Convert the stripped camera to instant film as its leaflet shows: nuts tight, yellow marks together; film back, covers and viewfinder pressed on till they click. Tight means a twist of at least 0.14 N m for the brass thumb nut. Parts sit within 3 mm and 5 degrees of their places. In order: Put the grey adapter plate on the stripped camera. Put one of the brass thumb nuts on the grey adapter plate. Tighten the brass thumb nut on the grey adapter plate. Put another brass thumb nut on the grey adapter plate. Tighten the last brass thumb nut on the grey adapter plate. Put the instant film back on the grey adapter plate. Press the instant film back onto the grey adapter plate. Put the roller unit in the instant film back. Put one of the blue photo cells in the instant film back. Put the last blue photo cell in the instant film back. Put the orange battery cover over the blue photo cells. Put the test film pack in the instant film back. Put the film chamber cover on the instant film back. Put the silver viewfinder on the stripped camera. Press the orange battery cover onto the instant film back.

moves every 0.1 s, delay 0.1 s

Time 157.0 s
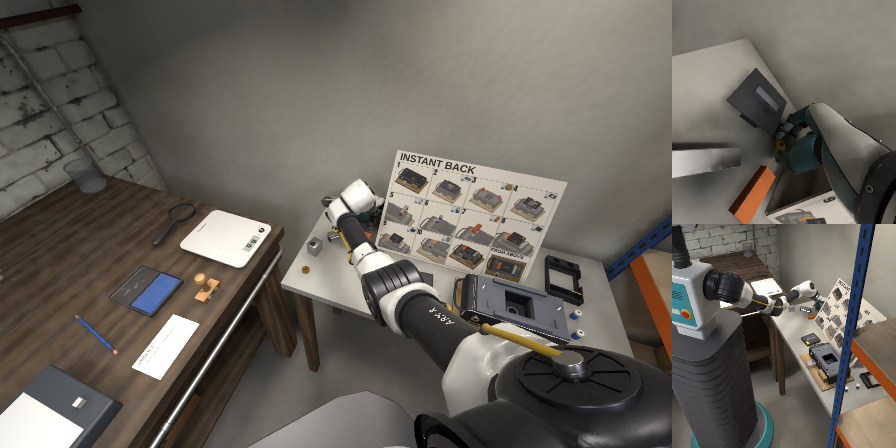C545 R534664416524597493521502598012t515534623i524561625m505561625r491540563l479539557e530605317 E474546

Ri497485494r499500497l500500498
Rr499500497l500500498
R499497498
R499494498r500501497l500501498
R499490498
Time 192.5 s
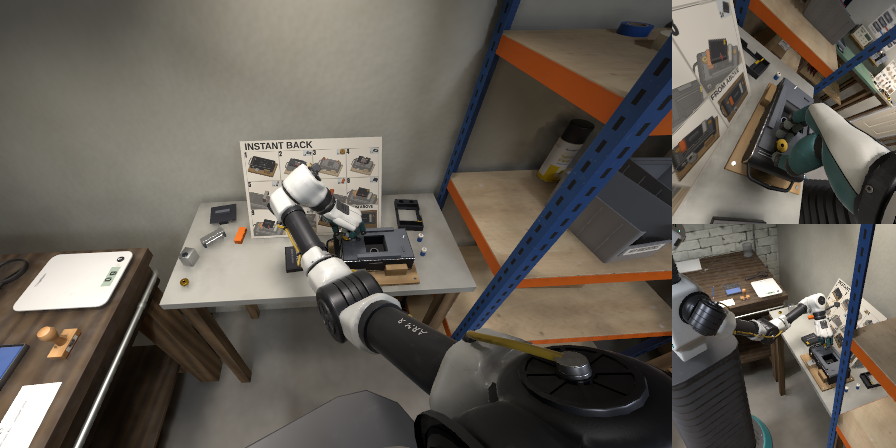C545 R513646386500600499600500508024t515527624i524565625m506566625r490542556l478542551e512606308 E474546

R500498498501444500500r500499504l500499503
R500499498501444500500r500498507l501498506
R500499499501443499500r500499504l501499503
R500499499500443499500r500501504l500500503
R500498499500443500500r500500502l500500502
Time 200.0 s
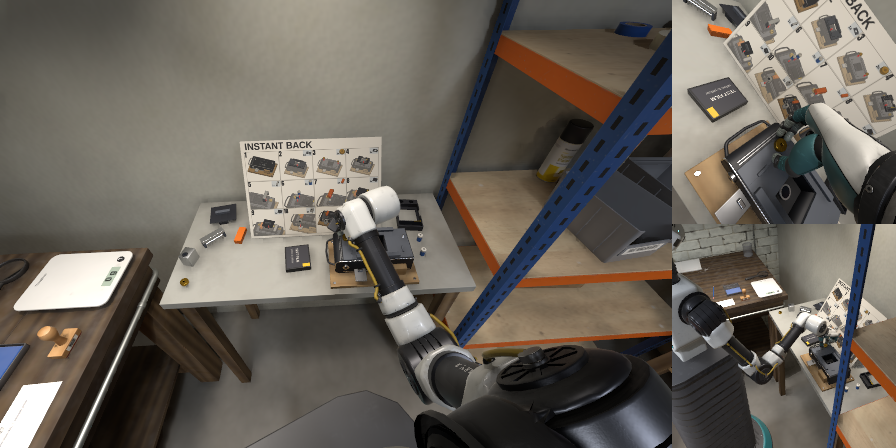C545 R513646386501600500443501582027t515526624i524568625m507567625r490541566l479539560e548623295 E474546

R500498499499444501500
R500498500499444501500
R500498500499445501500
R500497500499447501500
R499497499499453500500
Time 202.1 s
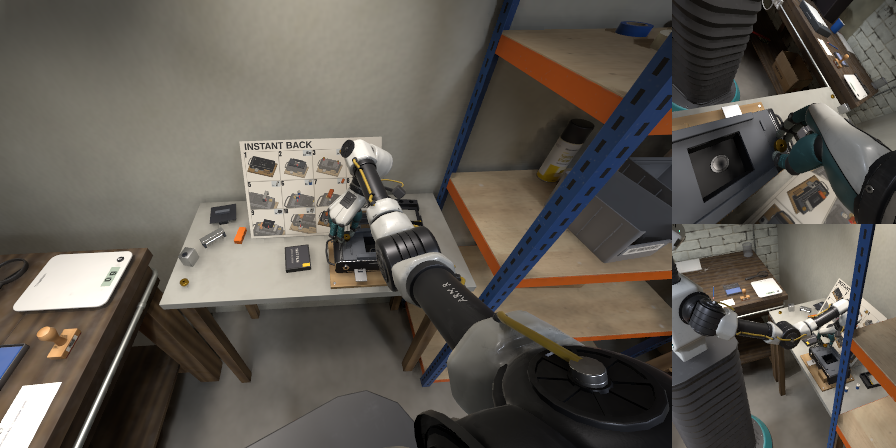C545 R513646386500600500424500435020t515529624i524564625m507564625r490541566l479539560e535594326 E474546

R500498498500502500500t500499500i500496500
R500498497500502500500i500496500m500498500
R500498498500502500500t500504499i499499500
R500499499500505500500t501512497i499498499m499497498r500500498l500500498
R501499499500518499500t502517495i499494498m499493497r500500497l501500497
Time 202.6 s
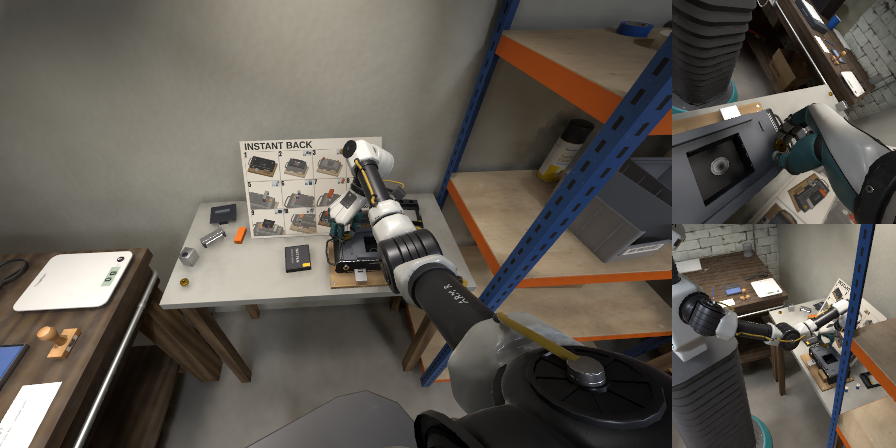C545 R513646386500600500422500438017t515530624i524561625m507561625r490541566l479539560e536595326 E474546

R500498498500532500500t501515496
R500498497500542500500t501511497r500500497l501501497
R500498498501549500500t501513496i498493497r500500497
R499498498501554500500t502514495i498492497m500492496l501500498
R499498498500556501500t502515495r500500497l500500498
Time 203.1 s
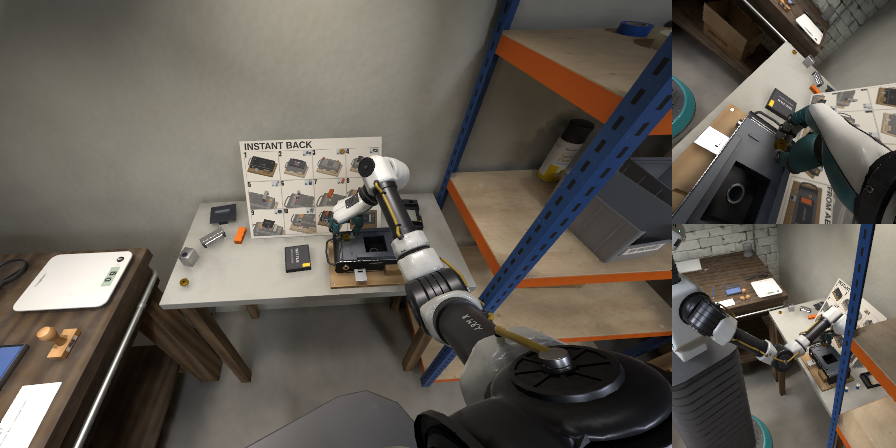C545 R513646386501600500400501500014t514533624i524561625m506561625r490541561l479540555e549608314 E474546

R499498498500557501500l500500498
R499498498501556500500r500501497l500500498
R499498498501556500500
R499498499501556500500m500491497r500501498l500501498
R499498499500556499500
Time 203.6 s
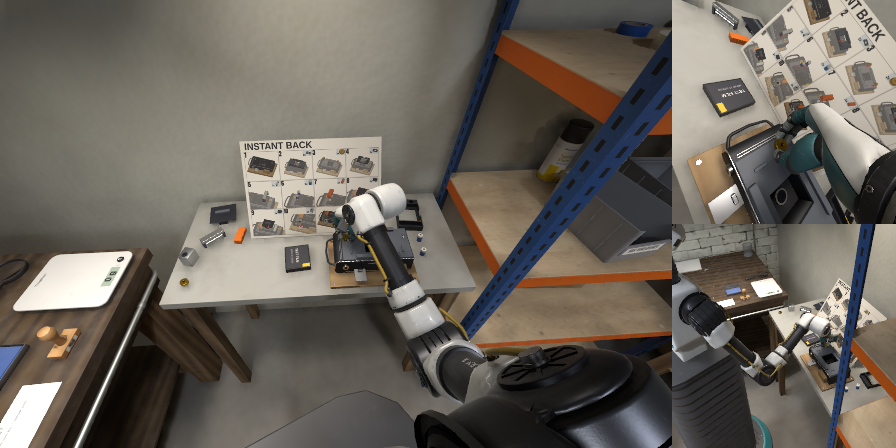C545 R513646386499600499447500585013t514533624i524561625m506561625r490541558l479539553e550622295 E474546

R499498499500556499500
R500498499500557499500r499501499l500501499
R500498498500557498500
R499498499500557498500
R499498499500557499500t501513496m499493497r500501499l500501500
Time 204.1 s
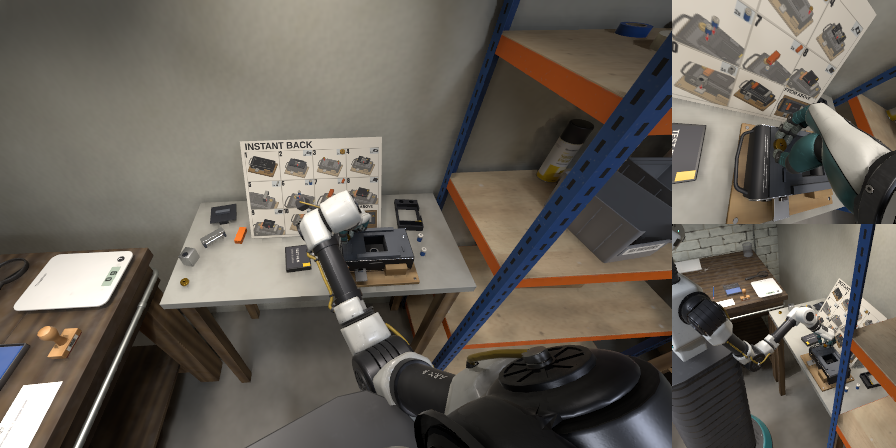C545 R513646386499600500543501590014t515533624i524561625m507561625r490542556l478541551e526624290 E474546

R499498499500556499500t501515495
R499498499500556499500
R500498499500557500500
R500498499500556500500
R500497498500548500500
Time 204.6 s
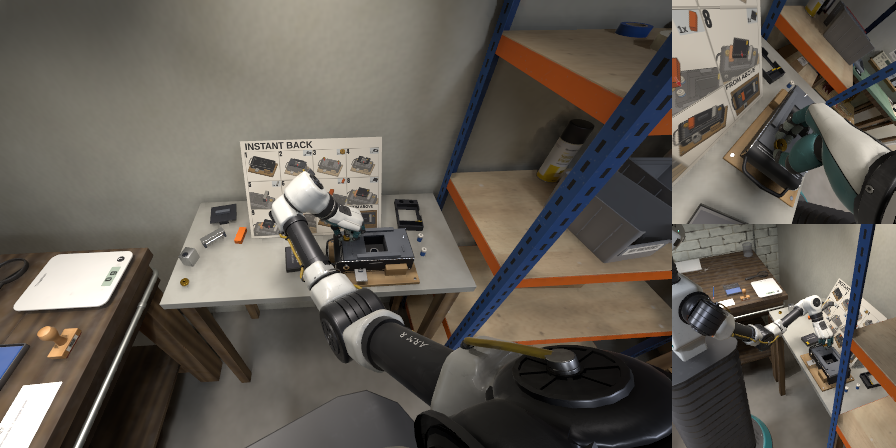C545 R513646386500600500599500511013t515532624i524561625m506560625r490543556l478542551e513610305 E474546

R500497498500527500500
R500497498500508500500
R500497497500501500500t501511497i499495498m500495498
hold
Rt500507498i499497499m500497499
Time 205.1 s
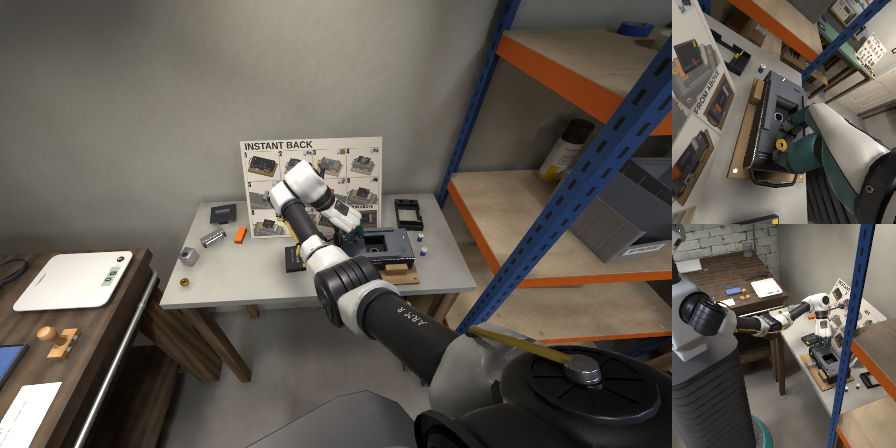C545 R513646385500600500597500476014t515532624i524561625m506560625r490543556l478542551e510599314 E474546

R500498498500501500500t500502500i500499500m500499500
Rt500499500i500502500m500502500
R500498498500498500500t500497500i500504500m500504500
R499498499500489500500t500496500i500505500m500505500
R499499499500471500500t500497499i500503500
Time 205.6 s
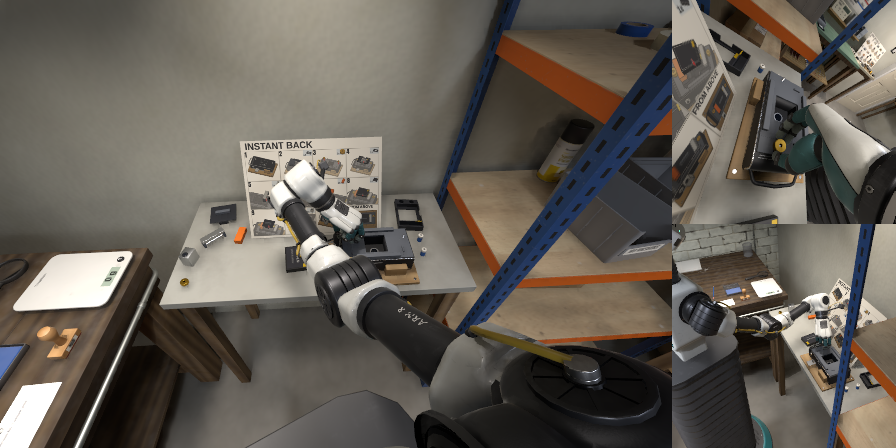C545 R513646385500600500598500478020t515529625i524564625m506563625r490543556l478542551e510599314 E474546

R499499499500455500500m500503500r500499502l500499501
R500499498500449500500t500499500i500501500m500502500r500498504l500499503
R500498498501447500500l500499504
R500499498501448500500r500499506l501498506
R500499498501448500500i500501500r500499505
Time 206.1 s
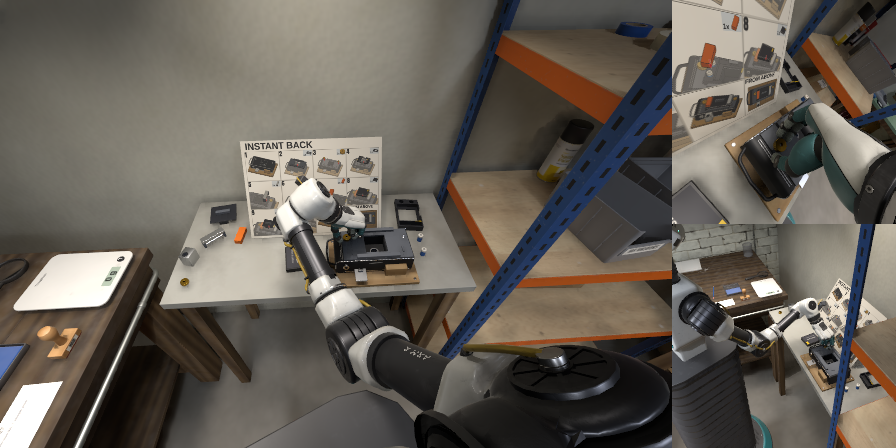C545 R513646386500600500583500556026t515526624i524567625m506567625r490541559l478541554e515615299 E474546

R500498499500447500500r500500504l500500503
R500498499500448500500r500500502l500500502
R500498499501448500500r500500502
R500499499501448500500
R499498499500448500500
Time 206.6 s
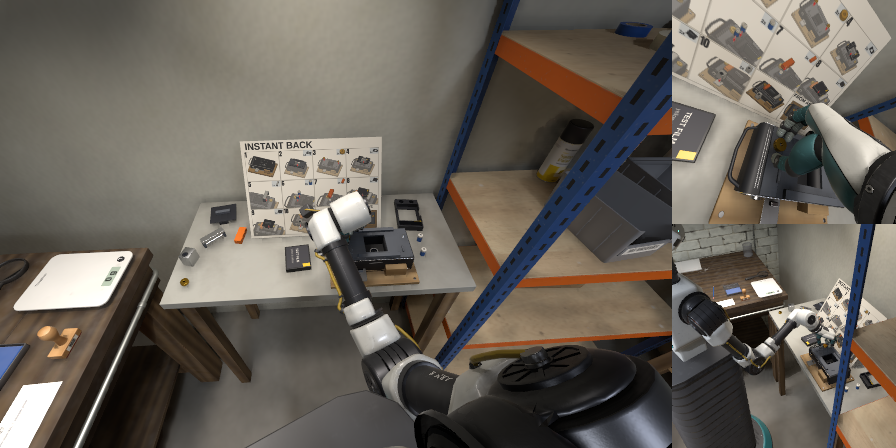C545 R513646386500600500504500600027t515526624i524567625m506567625r490540565l478540559e530625289 E474546

R499498499500447500500r500500501
R499498499500447501500l501500501
R500499499499448501500
R500498499499448501500
R500498499499447501500
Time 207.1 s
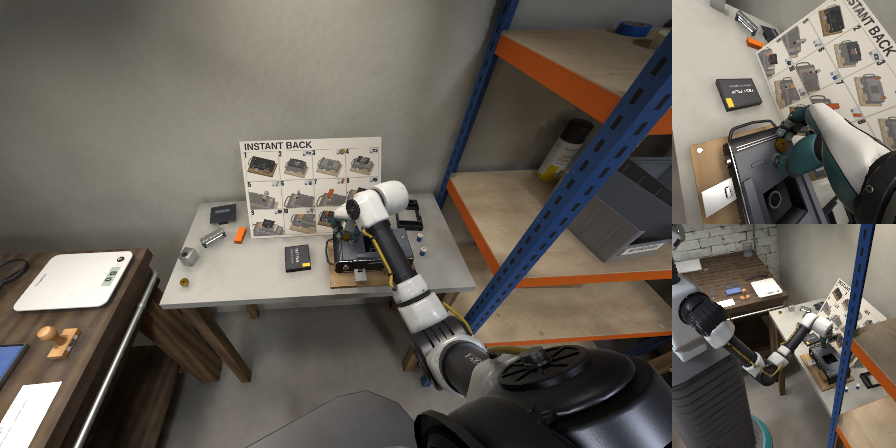C545 R513646386501600500421501561027t515526624i524567625m506567625r490540566l479539560e551621297 E474546

R500498499499448501500
R500498500499448500500
R500498500499448500500
R499498499499449500500
R499498498499456500500
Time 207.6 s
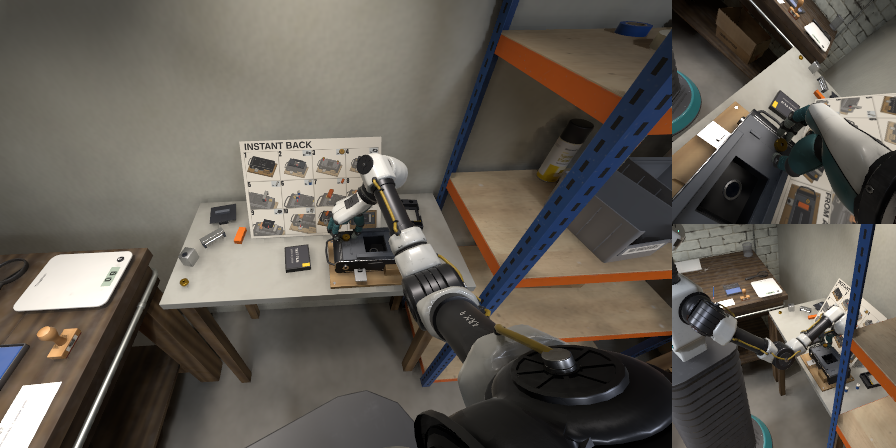C545 R513646386501600501404501473026t515526624i524567625m506567625r490540566l479540560e548607316 E474546

R499498498499461500500
R500497498499470500500
R500497497499483500500
hold
hold
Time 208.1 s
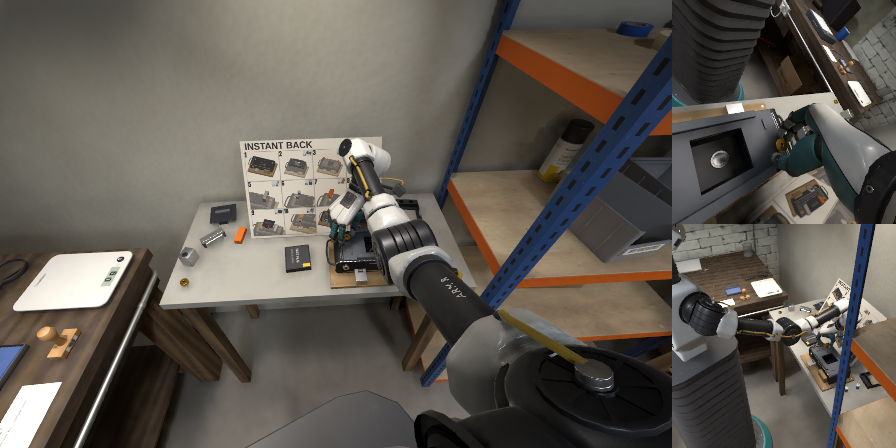C545 R513646386500600500429499429026t515526624i524567625m506567625r490540566l479540560e534591328 E474546

hold
R499498498
Rt500505500i500496500m500495500
R498498499500501500500
R499498498500502500500t500505500
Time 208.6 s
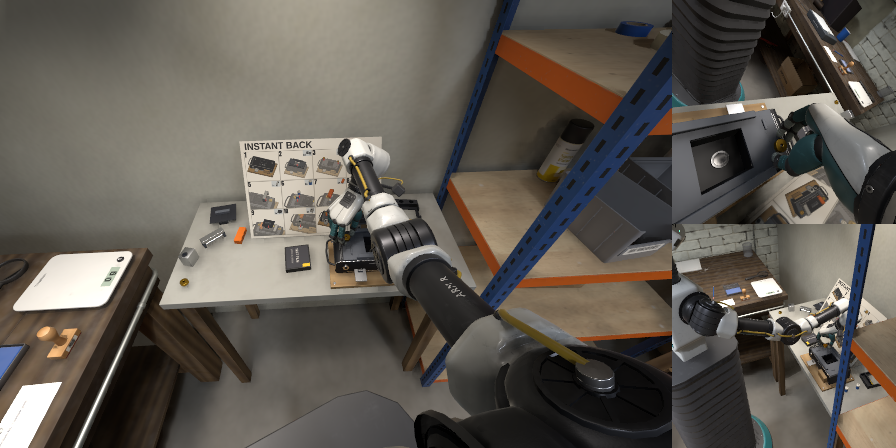C545 R513646386500600500429500429022t515528624i524566625m506565625r490540566l479540560e533590328 E474546

R500498498501503500500t500502500i500496500m500495500
Rt500499500m500495500
R499498498500502500500i500496501m501500500
R499499498500502500500t500505499i499500500m500498499
R500499498500502500500t501515496i499497498m500495497r500500498l500500498
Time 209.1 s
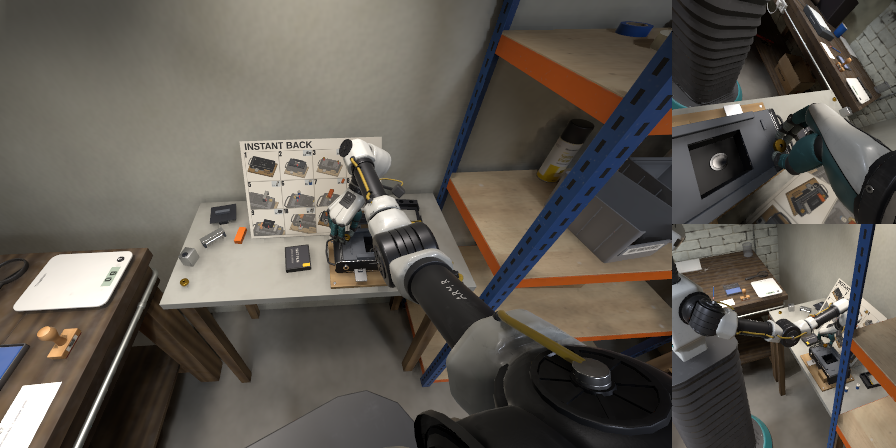C545 R512646386500600500427500432018t515528625i524561626m506561626r490540566l479540560e534592327 E474546

R501499499500509500500t502523493i498493497m499491496r500500497
R500498499500523500500t502517495i499494498m500492497l501500497
R500498498500535500500t502517495i499492498m500491497r500500497
R500498497500543500500t502515495m500492497r500500497l501500498
R501498497500548500500t502518494i499491497m499491496l500500498
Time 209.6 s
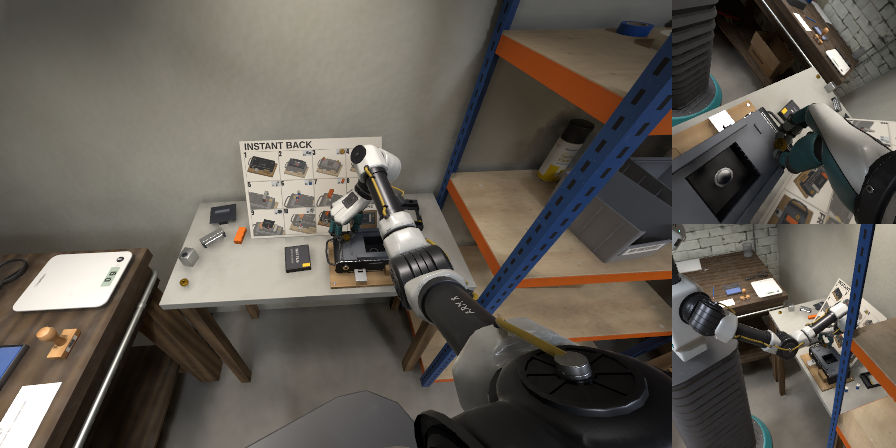C545 R513646386500600500407500463014t514533624i524561625m506561625r490540563l479540557e542601321 E474546

R500498498500551500500t503520493i498491497m499489495r500500497l500500498
R500498498501552500500t504521492l500500498
R500498498501552500500i498491497r500500497l500500498
R499498497501552500500t505520493r500501497l500501498
R499498498501552500500
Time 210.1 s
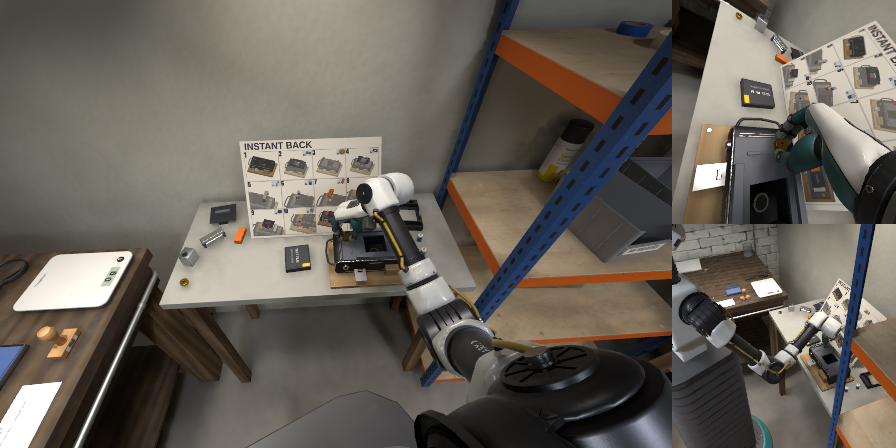C545 R513646385500600499414501552013t514534624i524561625m505561625r490540559l479540553e555617303 E474546

R499498498500552500500
R499498498500552500500i498490496r499501499l500501499
R499498498500552499500
R499498498500552499500
R498498498500553498500i498489496r500501499l500501499
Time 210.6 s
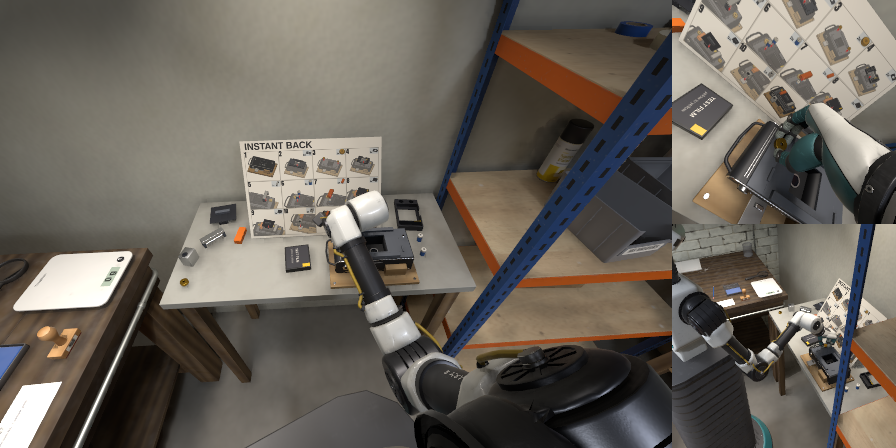C545 R513646385499600499490500599013t515534624i524562625m505561625r490542557l478541552e539625290 E474546

R498498498500553498500
R498498498500552498500
R499498498500552499500
R499498499499552499500
R499498499499552499500t507519493m500487494r500501500
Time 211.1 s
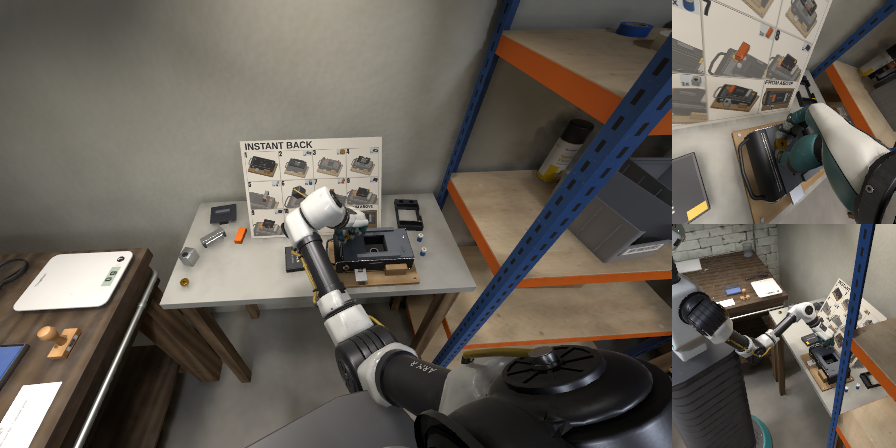C545 R513646385499600501574500567012t512534623i525561625m506561625r490542556l478542551e519620293 E474546

R499498499499553499500
R498497500500553500500t511519493i497489496m500490495
R497497500500550500500
R498497501500535500500t515518494i497488496m500493497
R498497502500515500500i497487495m500496499
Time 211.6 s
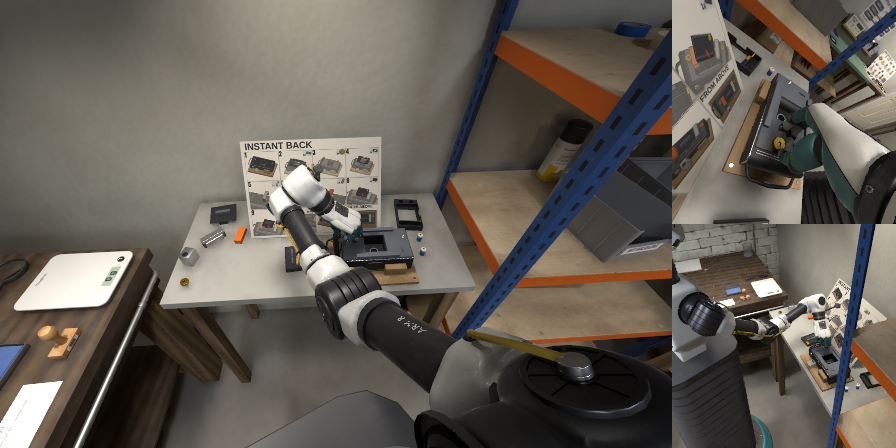C545 R512647385500600500599500484006t508537622i524562625m506554622r490543556l478542551e510603312 E474546

Rt509518494i497489497m500495499
hold
Rt508514495i498490497m500496498
R499497502t504504499i499495499m500499499
Rt501497501i501500500m500501500
Rt501495501i500503500m500503500
Rt502494501i500505500m500505500
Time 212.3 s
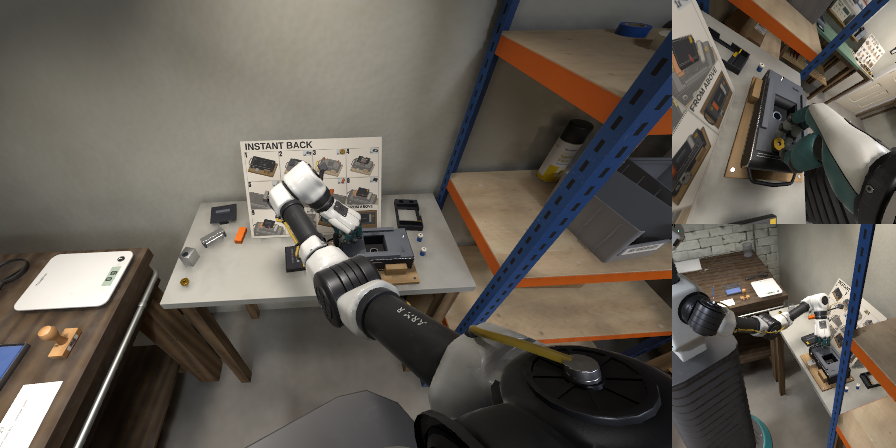C545 R512646385501600499597499477006t506538622i525563626m506555623r490543556l478542551e510599315 E474546

Rt505490501i499507499m500511501r500498503l501498502
Rt507490502i499506500m501513502r500497504l500499502
Rt506493501i499500500m501512502r500498506l500499504
R499498499500499500500t504497501m500504501l500499503
R500498498500483500500i500497500m500499500r500500503l501497504
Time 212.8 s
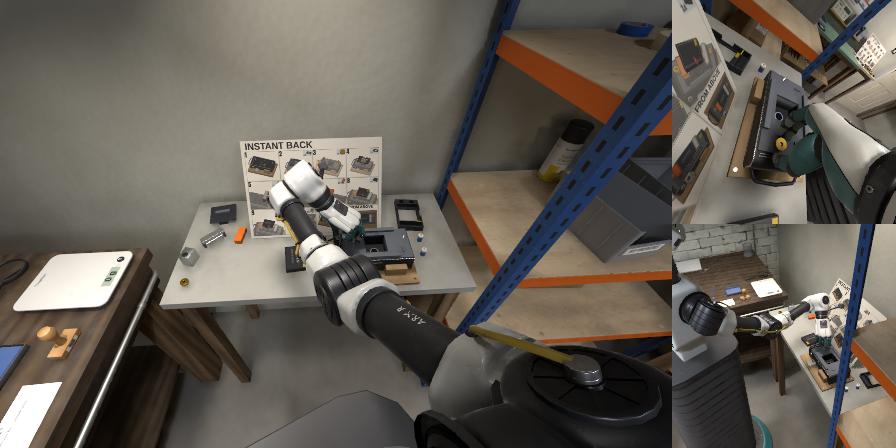C545 R512646386500600500597500477029t514526624i524570625m507570625r490540561l478541554e510599314 E474546

R500499498500463501500r500500502l501498503
R500499498500451500500r500500502l501499504
R501498498501448500500r500500502
R501498498501448500500r500500502
R500499499501449500500r500500502
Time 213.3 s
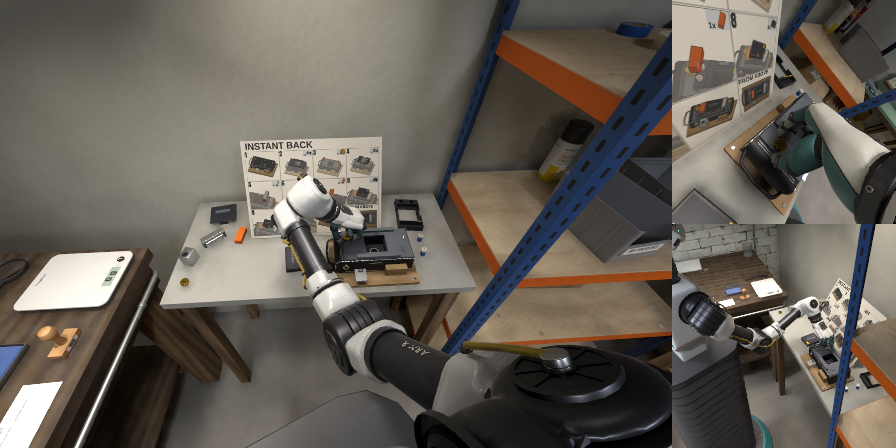C545 R513646386499600499589501546027t514526624i524568625m506568625r490540565l479539559e514613301 E474546

R500499499501448499500
R500499499501449499500
R500498498500448500500
R500498498500448500500
R500498499500448500500
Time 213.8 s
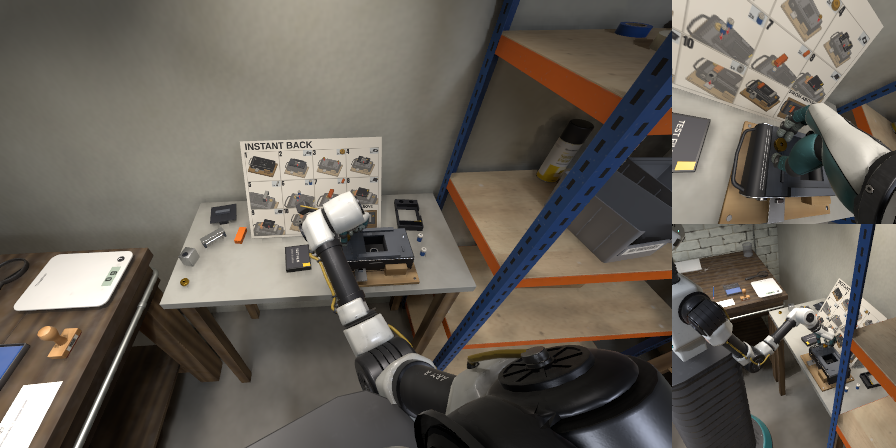C545 R513646386501600500515500599027t515526624i524568625m506568625r490540566l479539560e527624289 E474546

R499499499500449501500
R499498499500449501500
R499498499500449501500
R500498499500464501500
R500498499499485501500
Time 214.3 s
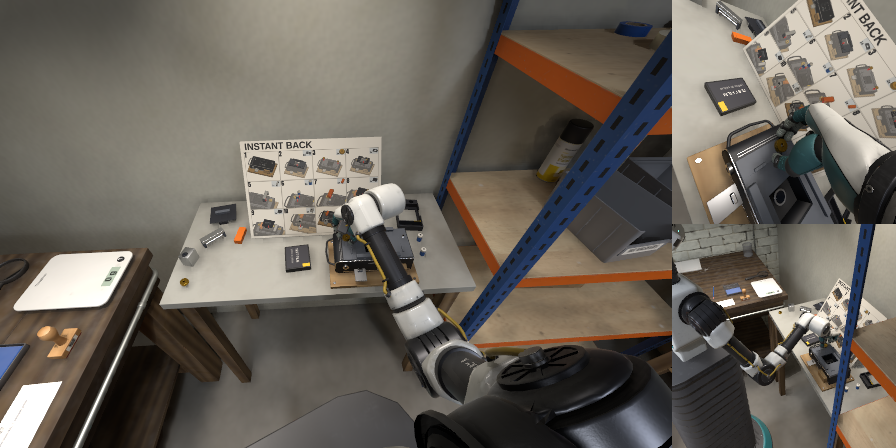C545 R512646386501600501432500573027t515526624i524568625m506568625r490540566l479539560e549623295 E474546

hold
hold
R500499499500501500500t500504500i500497500m500497500
R500499500500502500500t500505500i500495500m500496500
R500499500500502500500t500505500m500496500
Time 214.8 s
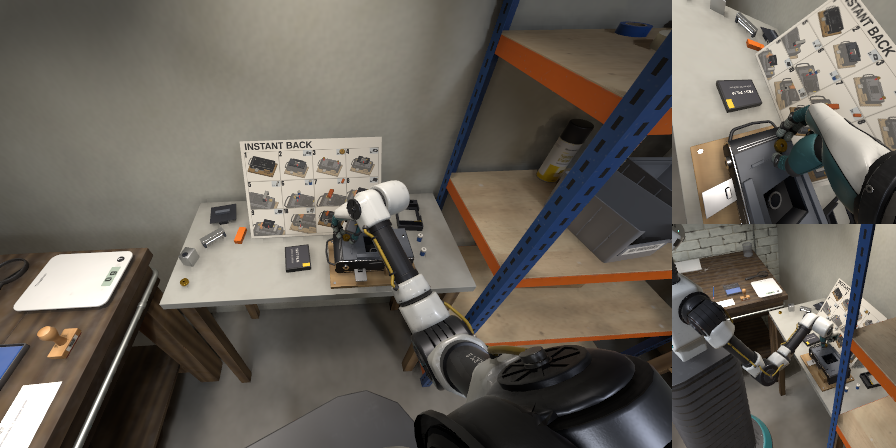C545 R513646386500600500428500569024t515528624i524566625m506566625r490540566l479539560e552621298 E474546

R499499500500502500500t500505500i500495500m500496500
R499499499500502500500t500505500i500495500m500496500
R499498498500502500500t500500499i500495500m500496500
R499499498500502500500t501505498i500498499m500499499
R500499499500502500500t501514496i499494498m500495498r500500498l500501498
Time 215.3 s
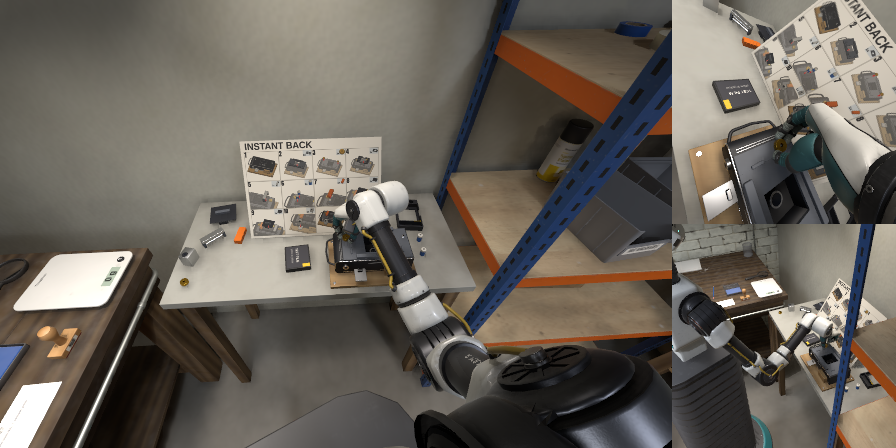C545 R513646386500600500430500572017t515530625i524561626m506562626r490540566l479539560e551621297 E474546

R500499499500503500500t502522493i498491497m499491496r500500497l501500497
R500498499500507500500t503524492i498490496m499490496
R499498498500524500500i498489496m499490496r500500497l501500497
R499498499500543500500i498488496r500500497
R499498498500553500500l500500497
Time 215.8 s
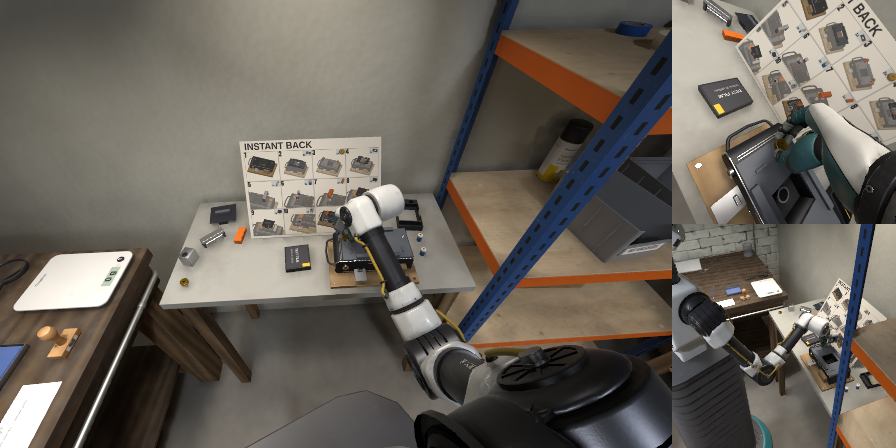C545 R512646386500600499450500587012t513534624i525560625m506561625r490540562l480539556e548623295 E474546

R499498499500554499500i497489496m500490495r500500497l500500498
R499499499500555499500
R499499499500555499500t509521492m500488494r500501497l500501498
R500498499500555498500
R500498499500551498500t514521493m500486495
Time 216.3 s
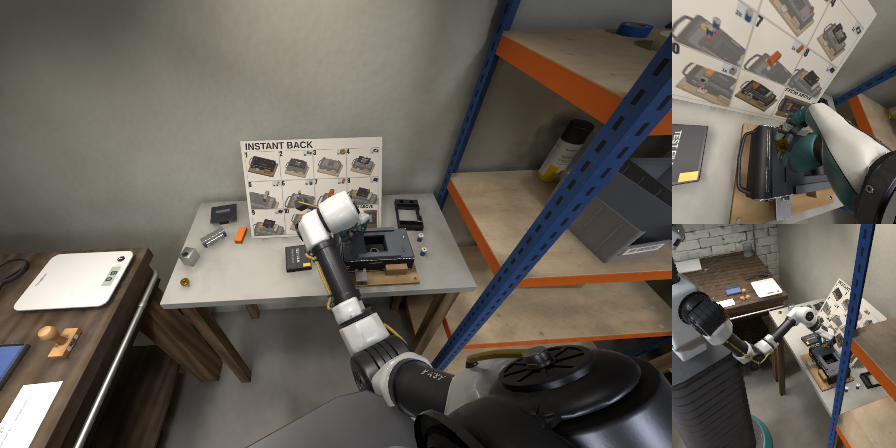C545 R512647386499600500544501590011t507535623i525559625m506563625r490541558l479540553e526623290 E474546

R499498498500533499500t516520493i497489496m500489496r499501498l500501499
R498498498500513500500
hold
R500498498
R500498498500504500500t513522492i497488495m499487494r500502499l500501499
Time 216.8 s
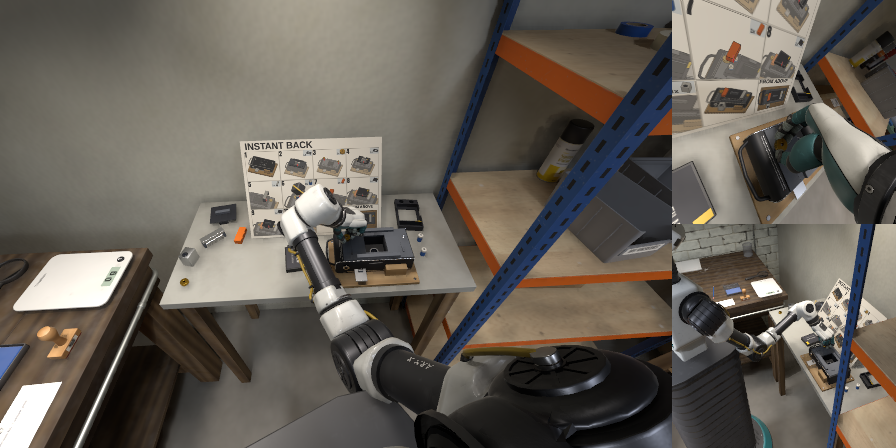C545 R512646386500600500575500566013t511534624i525560625m507563625r490542556l478541551e517618294 E474546

R499499499500523500500
R499499499500544500500
R499499500500555500500
R499498499499553500500
R500498498499535500500t502520492
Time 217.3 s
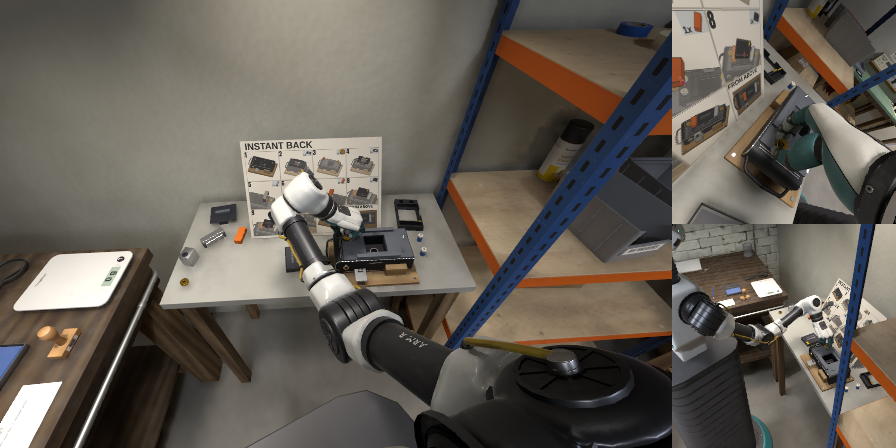C545 R512647386500600501599500512009t523537624i524558624m507563625r490543556l478542550e512610304 E474546

R499497495499515500500t494511495m498485493
Rt492506497i499495498m499490496
hold
R495497495500499501500t495506498i499495498
Rt494499500i499498499m500496498r500499502l500499501
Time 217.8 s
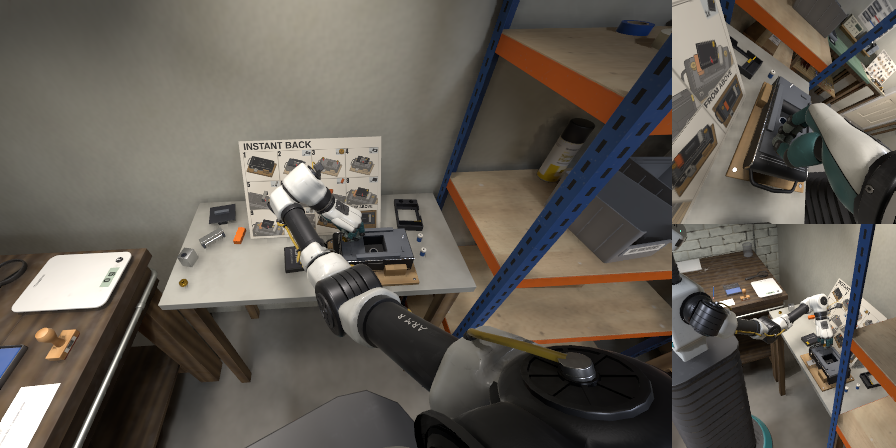C545 R513646386501600500599499489000t526548619i523556624m507559624r490543556l478542550e510602311 E474546

Rt491486504i500506501m500503500r500497504l501499503
Rt490477506i501510502m500508501r500497510l501498508
Rt489475506i501510501m499509501l501498505
Rt487474505l500499503
Rt487481502m500502500l500500502
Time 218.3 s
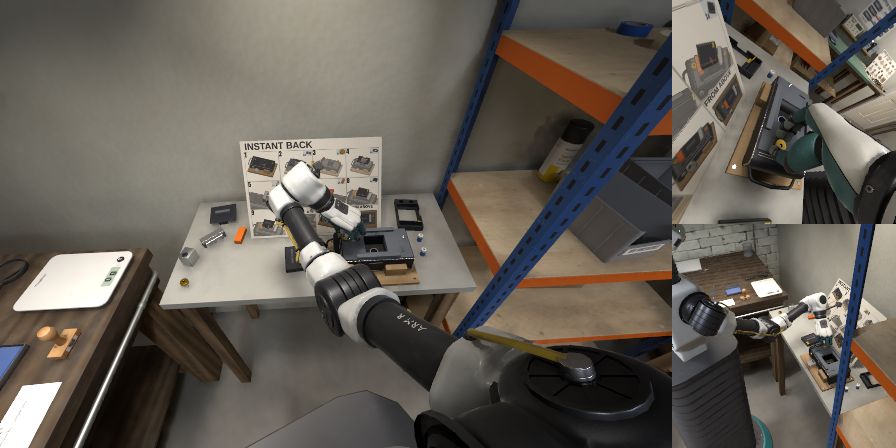C545 R512646386501600500599499490023t520530624i524567625m506568625r490540565l479539557e510602312 E474546

Rt496496500l500500502
R501499500500499500500t500504500
R500496500500495500500t503507500
R499492499500491500500
R499488498500487500500
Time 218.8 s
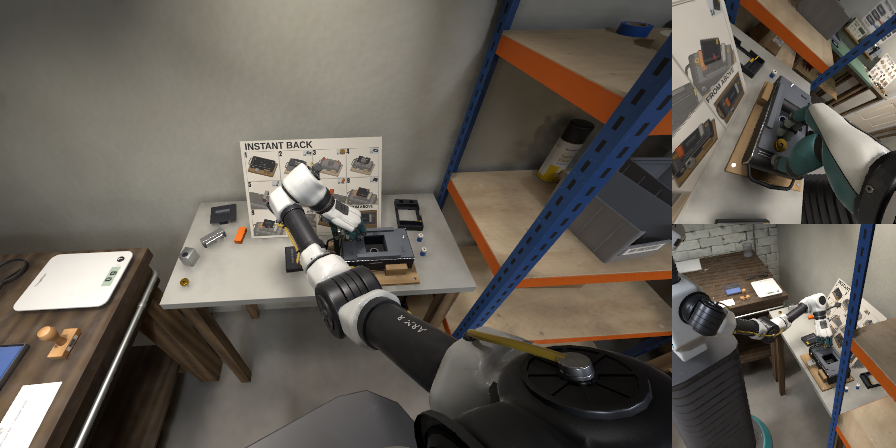C545 R512646386500600500600500494030t514524625i524568625m507569625r490540566l478539559e510603311 E474546

R499486498501485500500l501500501
R499486498500483500500
R500486499500484500500
R500489499500487500500
R500491499500490500500
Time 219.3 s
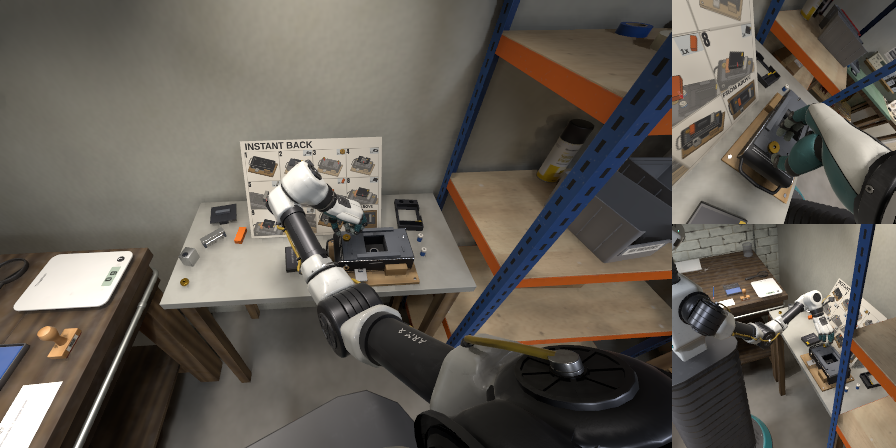C545 R512639386500600500598500521028t515525625i524568625m507569625r490540566l479539560e511608306 E474546

R499494499500493500500
R499496499
R499497498501499500500
hold
hold
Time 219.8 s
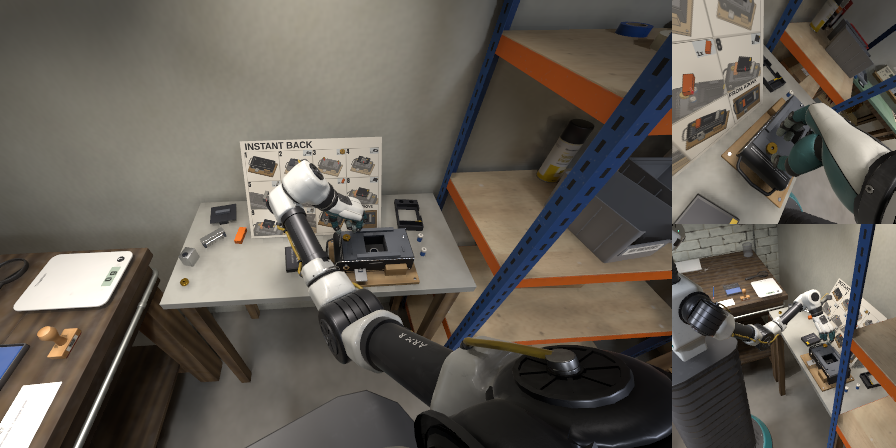C545 R512638386500600500596500530028t515525625i524568625m507569625r490540566l479539560e512610304 E474546

R500499499500500500500
hold
B500500507
B500500520
B500500535
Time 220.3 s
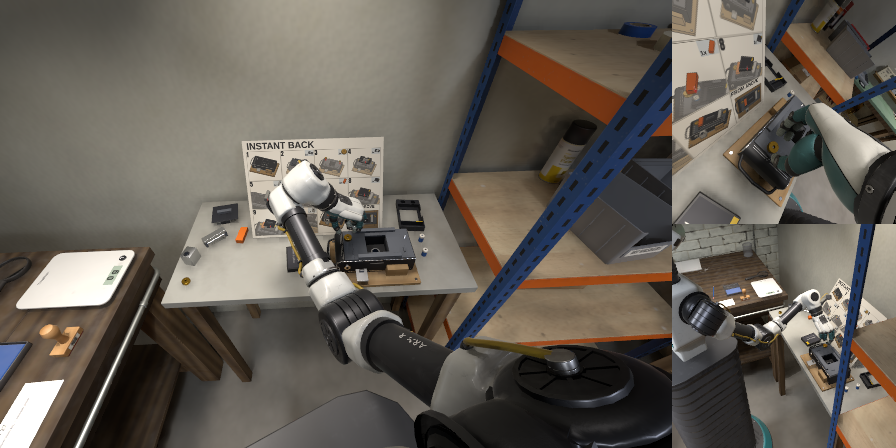C545 R512638386500600500595500530028t515525625i524568625m507569625r490540566l479539560e512610304 E474546

B500500548
B500500558
B501501567
B501501573
B500500575
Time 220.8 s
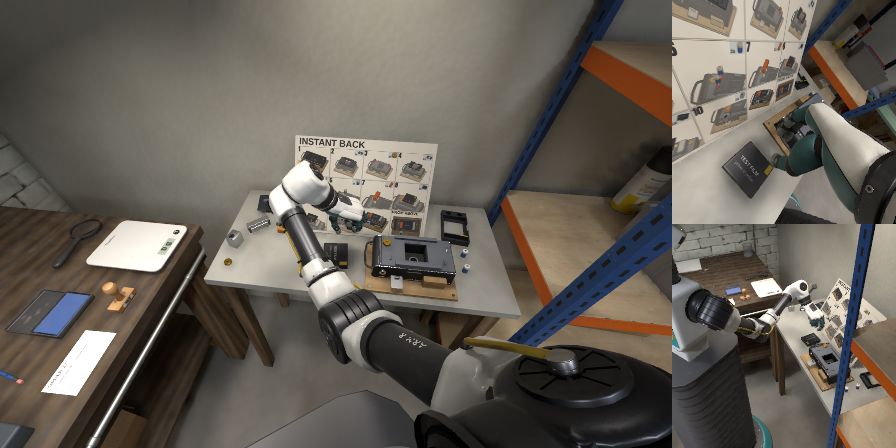C545 R512638386500600500595500530028t515525625i524568625m507569625r490540566l479539560e513610304 E474546

B500500575
B500500571
B500500567
B500500556
B501501546
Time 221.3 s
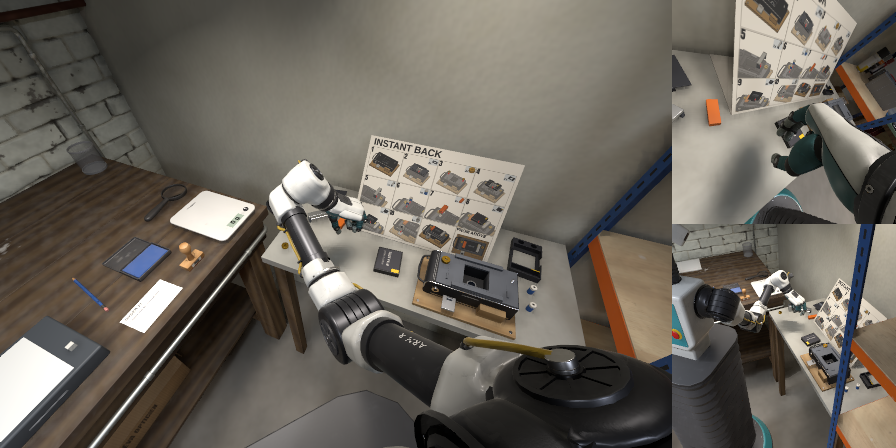C545 R512638386500600500596500530028t515525625i524568625m507569625r490540566l479539560e513610304 E474546

B501501532
B500500518
hold
hold
hold
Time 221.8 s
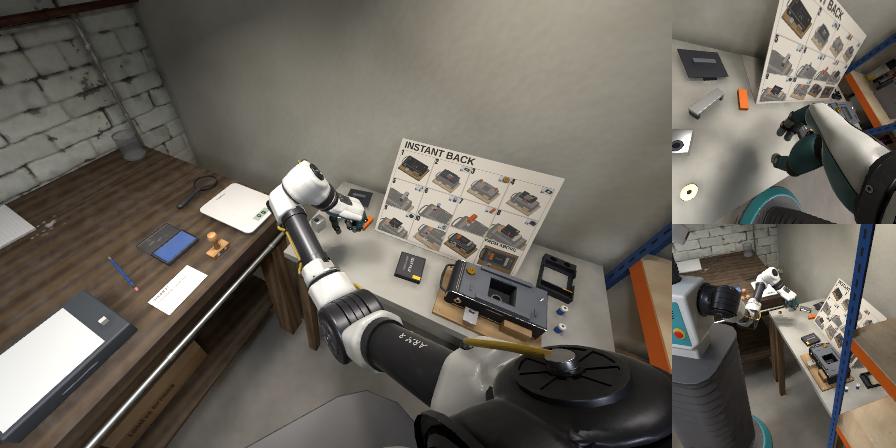C545 R513638386500600500596500530028t515525625i524568625m507569625r490540566l479539560e512610304 E474546

hold
R498498499
hold
hold
hold
R498499499500494500500t500497499i500503500m500503500
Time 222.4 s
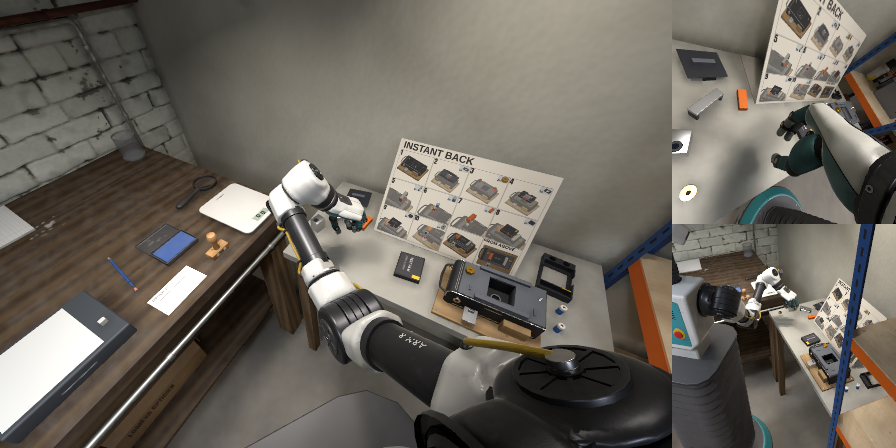C545 R512638386500600500595500530028t515525625i524568625m507569625r490540566l479539560e512610304 E474546

R496500500500487500500
R494501500500483500500t500497500
R493501501500482500500
R493502501500481500500
R494501501501480500500
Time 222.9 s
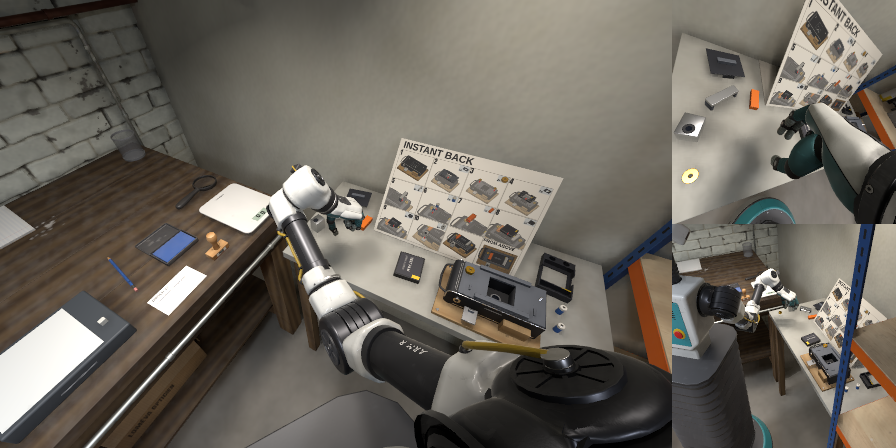C545 R510639387500600500587500549034t515522624i524571625m507571625r490540566l479539560e512612301 E474546

R494501501501480500500
R494501501501481500500
R494501501500481500500
R494501501500481500500
R494501501500481500500
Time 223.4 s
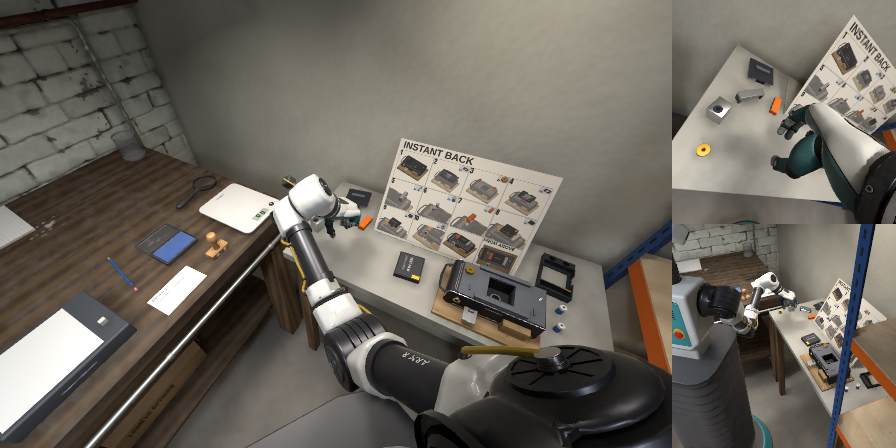C545 R507640388500600500564500577035t515522625i524571625m507571625r490540566l479539560e514617296 E474546

R493501500501481500500
R494501500501481500500
R494501501500481500500
R494501501500481500500
R493502501500481500500
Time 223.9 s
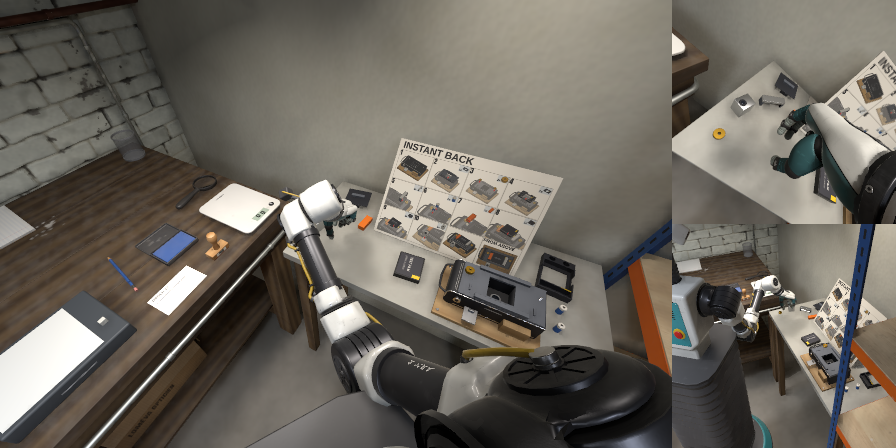C545 R504642389500600500534500594035t515522625i524571625m507571625r490540566l479539560e518619293 E474546

R493502501501481500500
R493501501501480500500
R492502501500481500500
R492502502500481501500
R491502502500481501500
